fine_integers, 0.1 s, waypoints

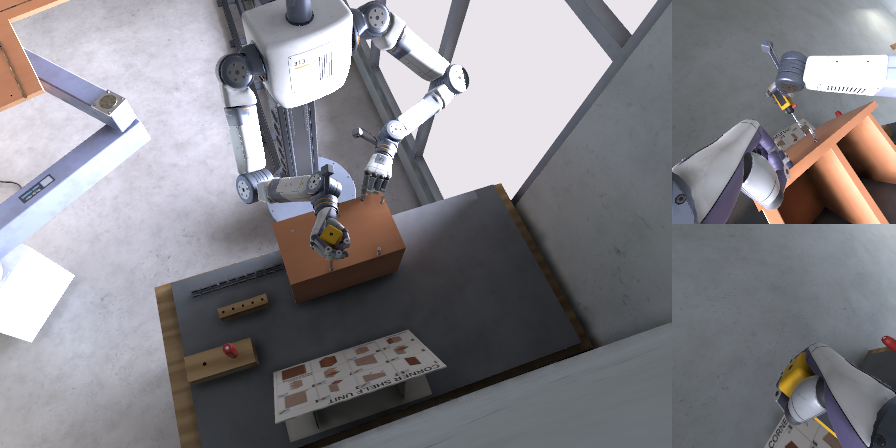R 720 -208 429, 96 26 9, 24 -95 18, 0, tips 24 50 101, 20 49 118, 6 30 86, -8 26 86, -23 38 100. L 515 -36 226, 51 -61 -61, -46 41 -79, 0, tips 21 -44 80, 17 -47 124, 6 -44 74, -10 -40 66, -23 -38 59. Base. Camera 1052 -410 1412, -38 20 -90, 46 89 0
71993,-20825,42851,-20300,-4575,-22766,0,2382,4991,10061,1953,4887,11819,555,3023,8560,-827,2618,8612,-2257,3814,10020,51485,-3607,22556,-10016,24090,-12222,0,2133,-4414,8027,1729,-4681,12405,593,-4353,7409,-974,-4025,6580,-2250,-3829,5939,0,0,0

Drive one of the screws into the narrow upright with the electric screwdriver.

72267,-21039,42008,-20524,-4223,-22858,0,2587,7747,7861,1957,3548,11140,604,2892,7597,-734,1978,7290,-1869,3412,9691,51610,-3672,21914,-10072,24229,-12095,0,2134,-4450,8039,1901,-3740,12052,593,-4352,7417,-971,-4068,6658,-2210,-3877,5984,77,39,1
